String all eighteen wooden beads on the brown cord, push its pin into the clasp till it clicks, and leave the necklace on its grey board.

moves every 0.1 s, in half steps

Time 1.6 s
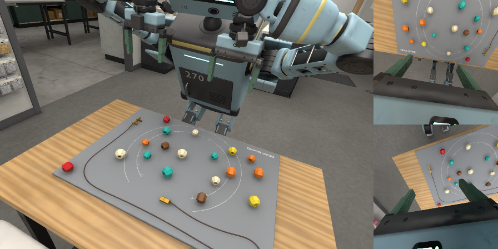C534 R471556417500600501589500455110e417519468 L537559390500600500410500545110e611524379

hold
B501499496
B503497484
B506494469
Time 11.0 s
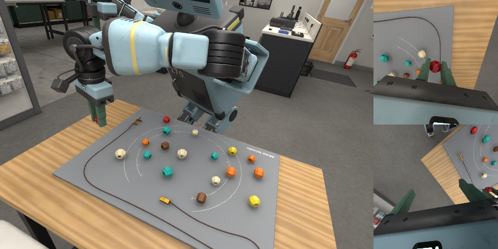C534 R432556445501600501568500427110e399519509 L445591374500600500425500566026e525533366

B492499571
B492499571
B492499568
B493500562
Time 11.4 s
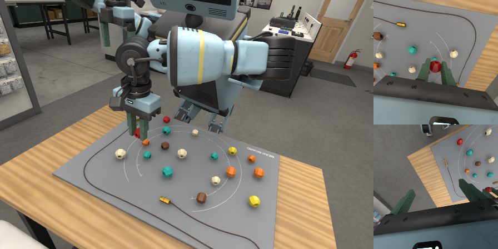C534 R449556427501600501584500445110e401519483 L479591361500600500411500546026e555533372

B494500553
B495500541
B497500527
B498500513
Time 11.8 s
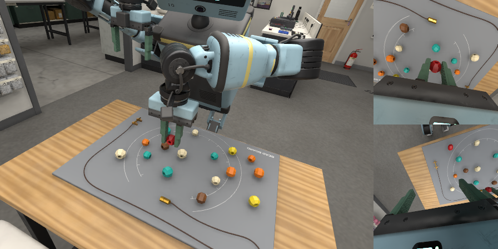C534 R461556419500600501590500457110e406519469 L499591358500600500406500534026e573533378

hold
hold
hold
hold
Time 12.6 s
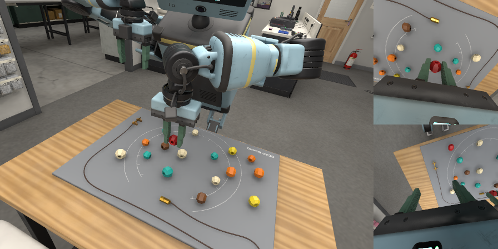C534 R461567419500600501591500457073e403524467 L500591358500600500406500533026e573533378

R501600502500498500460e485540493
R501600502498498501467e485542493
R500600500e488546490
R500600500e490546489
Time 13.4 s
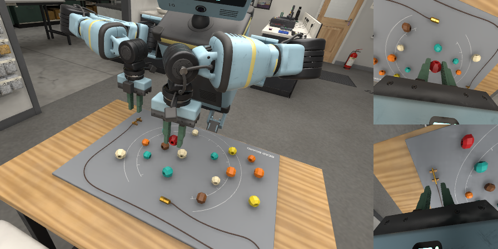C534 R462609420500600501591500459026e399543463 L500591358500600500406500533026e574533378

R500530500
R500512500
hold
hold
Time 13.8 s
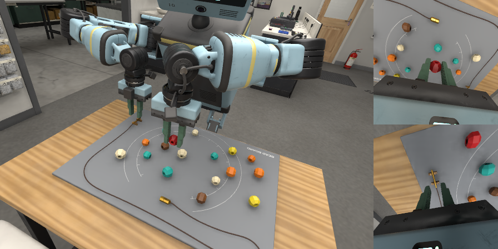C534 R462613420500600500592500460026e399546462 L500591358500600500406500533026e574533378

hold
R494512489
R491526480
R494530485
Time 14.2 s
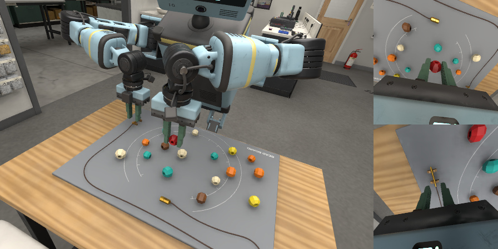C534 R460617417500600500592500460026e399547462 L500591358500600500406500533026e574533378

R498524494
R500516500
R501510502499500498474
hold
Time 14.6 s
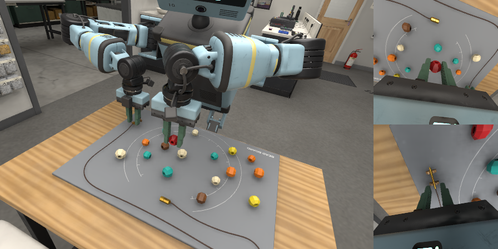C534 R460620417500600500592500460016e399550461 L500591358500600500406500533026e574533378

hold
hold
R500496500
R497470499
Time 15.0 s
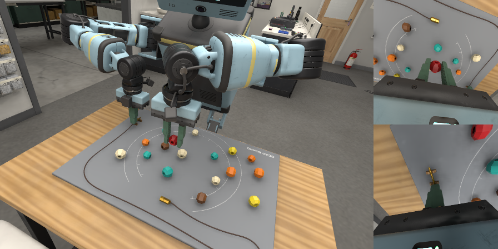C534 R460619417500600500592500460000e399550461 L500591358500600500406500533026e574533378

R495444498497508497500
R498446494490530484500e479478535
R499462492483552472500
R498470490483562466500
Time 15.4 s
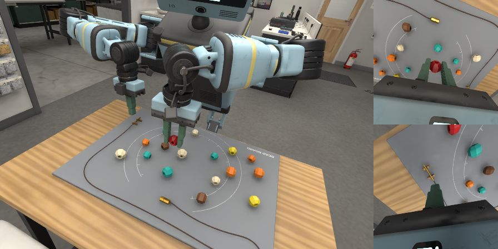C534 R460609416513599489576483437000e395546469 L500591358500600500406500533026e574534378

R498474490486562461500
R498476490489560457500
R498476490490558457500e470518564
R497476491495558453500e475516565
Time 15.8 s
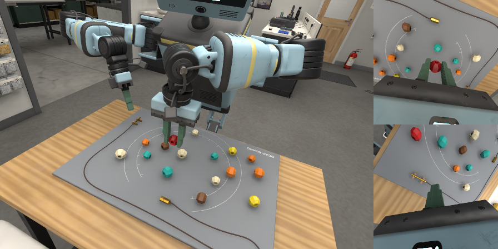C534 R460603413534589470531460414000e387551482 L500591358500600500406500533026e574533378

R497476491499556449500 L497498503
R496476489502552446500 L483488517498504505500
R494476489503548445500 L466476534494508513500
R494474489507546442500 L451464548488516526500
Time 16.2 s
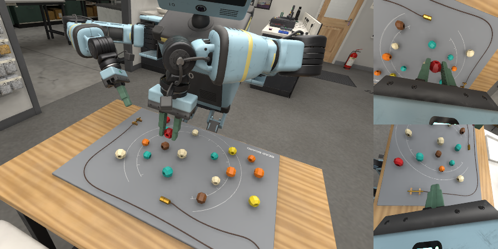C534 R458598411552572454478460411000e383556496 L494587363493600497407495538026e573532379

R494476489510544439500 L444458557483524536500
R491476488511540438500 L439458561481528541500e527486505
R490476489513536438500 L437460561479528542500e522484507
R490476489515530435500 L437460561477526541500
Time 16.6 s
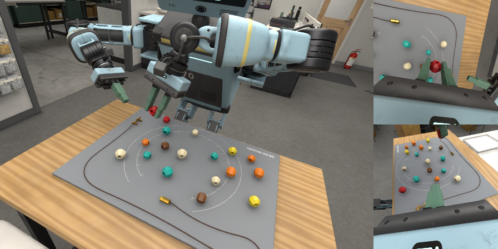C534 R456592408565549442439488422000e382562506 L481579377462592487422476558026e578528380

R490476489516526432500 L435460562474526539500
R489476487519524431500 L435460560470524539500
R489476487519518431500 L435464560469522537500
R488476485519514431500 L431470562469520537500e468490505
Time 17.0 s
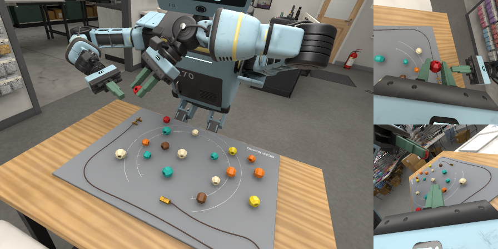C534 R454587406573521435432533434000e383570511 L467570390435573477441472576026e577526381

R487478483522510432500 L428478558470518534500e455498504
R495482481517506443500 L438492546479512523500e450502503
R506486481511502460500 L453506530491506510500
R508492486505500479500 L471510513497502503500
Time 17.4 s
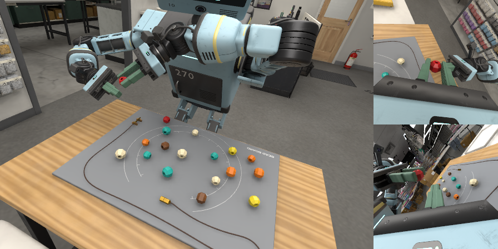C534 R453584402575501433448563443000e385580510 L455569400424560474451475584026e567526382

R506498493501500491500 L486510503
R504498499 L496506499
R503498501500500500500
hold
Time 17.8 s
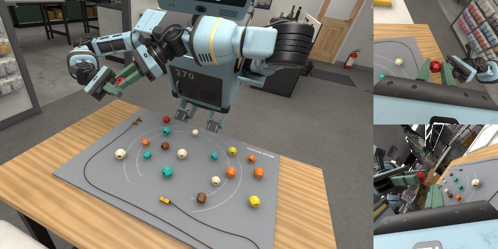C534 R454583401574500433449564443000e385582509 L454570400424559474451475584026e565527382

hold
hold
R495506510494500517526 L521500482
R493510522488498538500 L545500460
R500514523484496555500 L567500444e584506491
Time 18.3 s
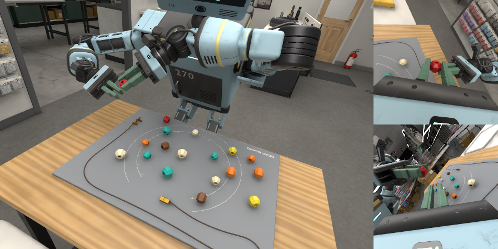C534 R453585404574507434441554440018e384577512 L458570395424559474451475584026e571528380

R508518521481492564500 L577502438e596508495
R511518517481486569500 L567502445e583510499
R511518517481482569500 L547502459
R509520518481478569500e498450482 L526500478
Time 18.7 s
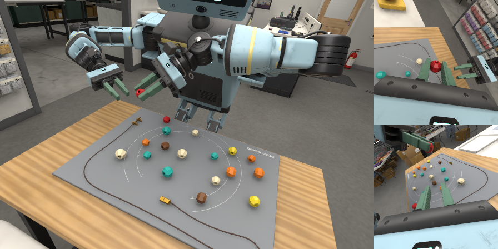C534 R455588408570534438431511428026e382566511 L472571384424559474452475584026e588530380

R508520516482474568500e498456477 L510498492
R510520516484470568500
R510520516485466565500
R510520516487460562500
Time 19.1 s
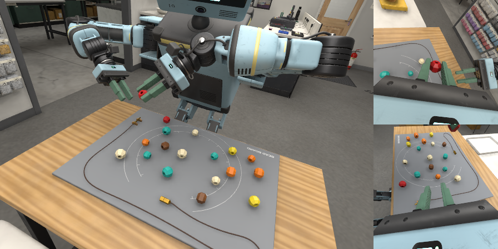C534 R457592412559560447454471416026e382558505 L474570383424559474451475584026e590531380

R510520516490458561500
R508518516493454558500
R507518514495452555500
R507520514498450552500e516470439
